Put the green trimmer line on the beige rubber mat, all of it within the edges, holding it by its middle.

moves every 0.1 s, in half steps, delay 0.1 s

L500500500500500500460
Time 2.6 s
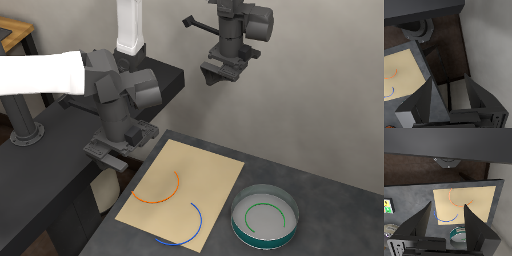C545 R449686412500600502552498585075 L509687482502600501556499583075

R498500498 L502500490500498498460
R495500495 L505502476498494498460
R490500488 L514504442498482491460
R482500480 L527508397495470485476
R473500470 L542512360494456478500
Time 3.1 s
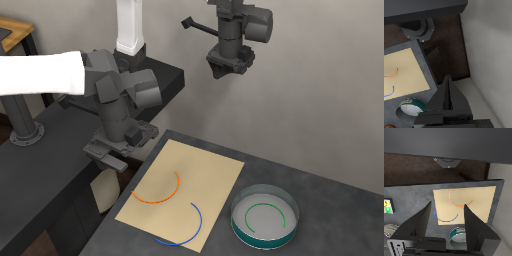C545 R448687412500600502552499585075 L509687479502600500554499584000

R471494462 L556516340491444472500
R474484458 L562520335490434467500
R476482458 L563522337491428465500
R474484458 L563526337491426465500
R471488460 L564528333491426464519
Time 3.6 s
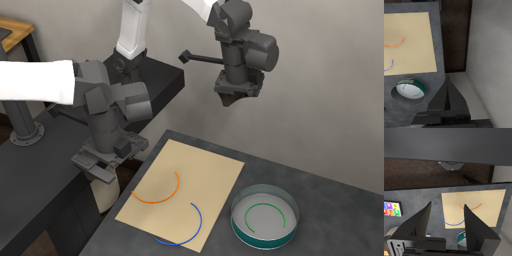C545 R442688406497600501554501584075 L514690452514599499532497595000

R471490462 L562532331489426465500
R475492464 L562538335489428465500
R480492469 L560548343490434469500
R485492475 L558560354493442474500
R491492482 L551570380496456481500
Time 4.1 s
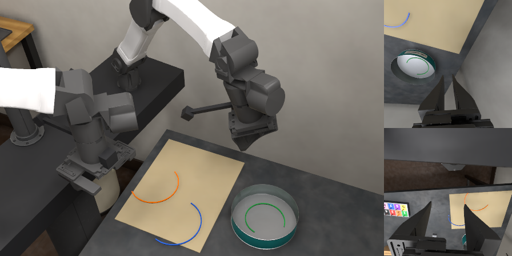C545 R436687399497600501554501584075 L523695422531595500498500600019

R496492487 L538576412
L522572451
R501494494 L512560480508486500500
L507542495
hold
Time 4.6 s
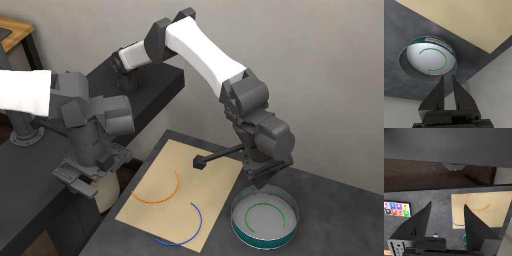C545 R435687398497600501553500585075 L530706406537593502484504599019

hold
hold
L500516502
L500524502
L502536498
L503554495504496501500
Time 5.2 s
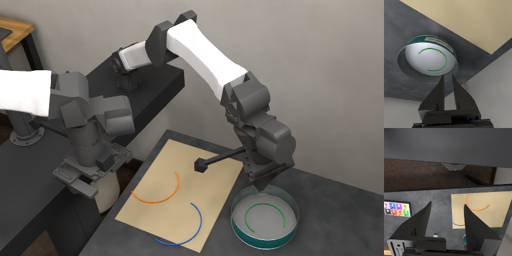C545 R436687398498600501553500585075 L531707405537593502483504598019

L506572491
L509582487
L511590486
L506598491
L500598498
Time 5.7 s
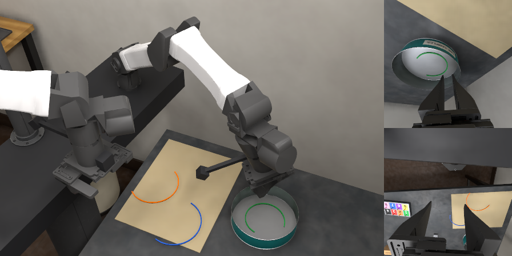C545 R435687398498600501553500585075 L531713404537593503482503598019

L495588505
L492572509
L495552505
hold
hold
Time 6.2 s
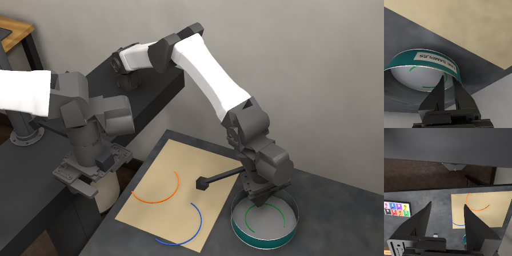C545 R436687398498600501553500585075 L531722405537593504482503598019

L497546504502498500487
hold
hold
hold
L493544505
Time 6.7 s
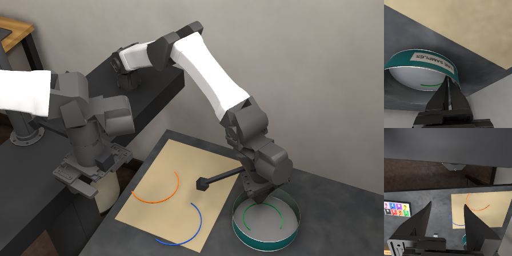C545 R436687398498600501553500585075 L531722405538592503482504598002

L491534504
L491518504
L489484504
L487444504
L483406505
L479372504
L470350506
L458340514
L446344526
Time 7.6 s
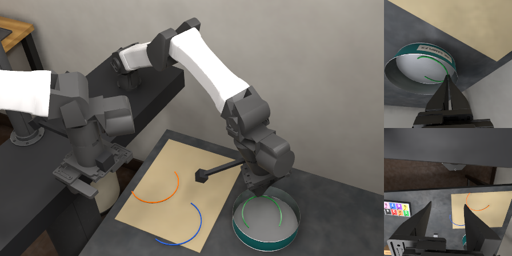C545 R436687398498600501553500585075 L530713405537593504482502598002

L441356531
L444384534
L453418531
L464456529
L473482525
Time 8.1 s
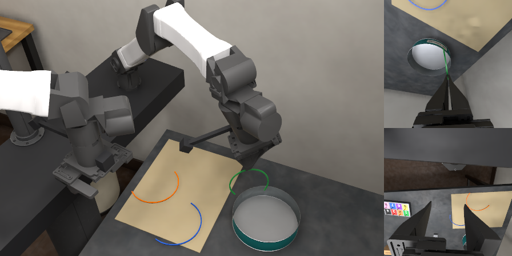C545 R436687398498600501553500585075 L523691408538592502483505598002

L482492519
hold
hold
hold
hold
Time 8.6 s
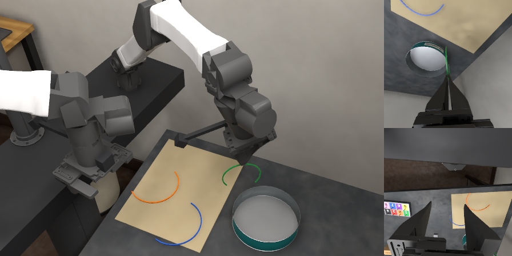C545 R436687398498600501553500585075 L521691410536593504483503598002

hold
hold
hold
hold
hold
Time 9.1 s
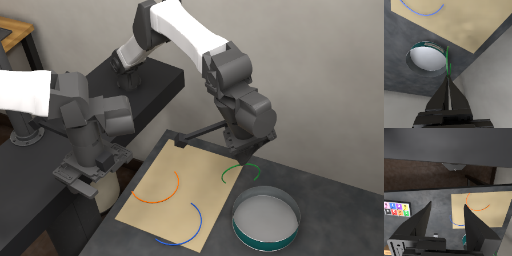C545 R435687398498600501553500585075 L521691410536593504483503598002

hold
hold
hold
L479486512500496498500
L464492517502496498500
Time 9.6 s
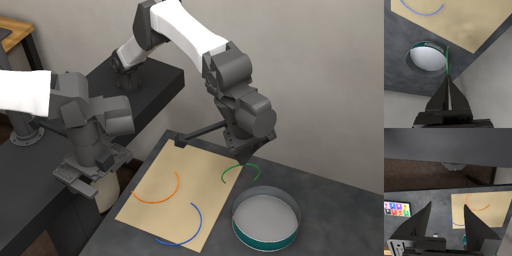C545 R435687398498600501553500585075 L521691410536593504483503598002

L436506524502494498500
L416518520499494496500
L413532525496492491500
L424544534
L451548551488490487500
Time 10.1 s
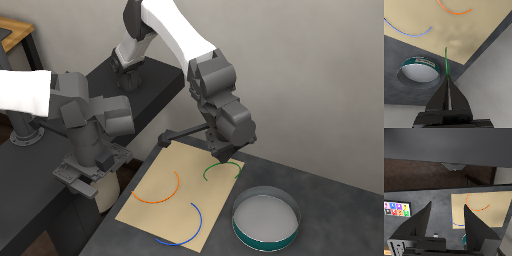C545 R435687398498600501553500585075 L508697417532594512482494598002

L478550567
L495552568
L508554561
L518558544
L520556533
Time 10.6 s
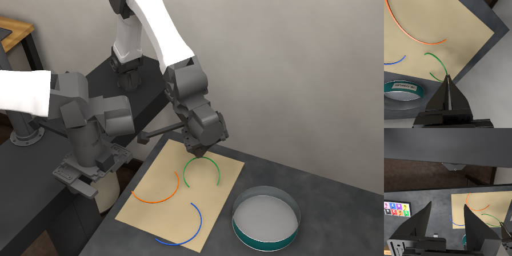C545 R435687398498600501553500585075 L496710433531594515479491597002

L521548516
L521536506
L524522495
L523510488
hold
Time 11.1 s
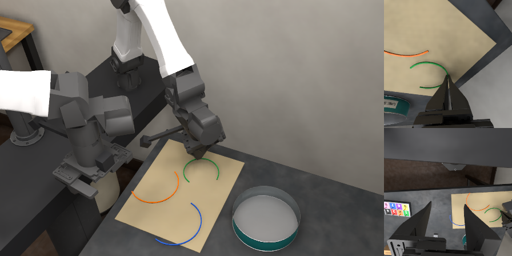C545 R435687398498600501553500585075 L496722441532594513477494597002

L521502488
hold
hold
L521502488492500490514
hold
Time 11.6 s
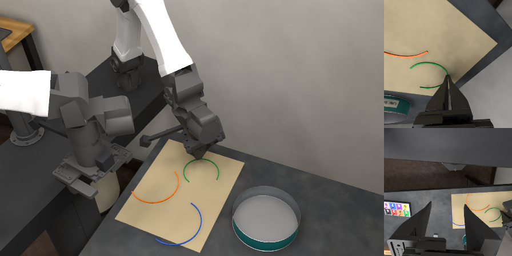C545 R435687398498600501553500585075 L496722441533594512478495597002

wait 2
L524496474
L524486474
L518462479
L513430488
L497402504
L478384526
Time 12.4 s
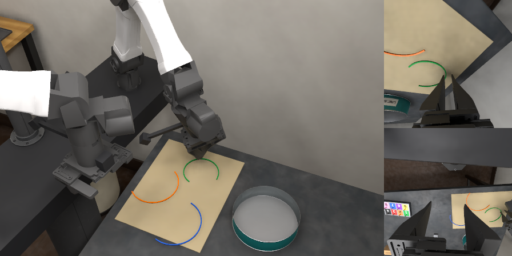C545 R435687398498600501553500585075 L496719442534593511479496598016

L457392551
L443418572
L435454581
L440480578
L455492560
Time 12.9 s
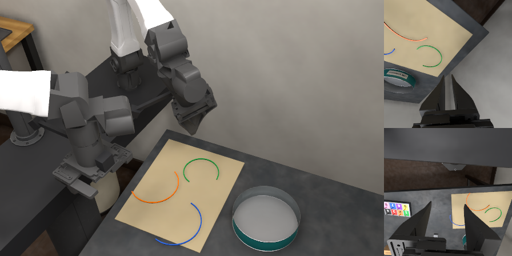C545 R435687398498600501553500585075 L491701447539592504479505598016

hold
hold
hold
hold
hold
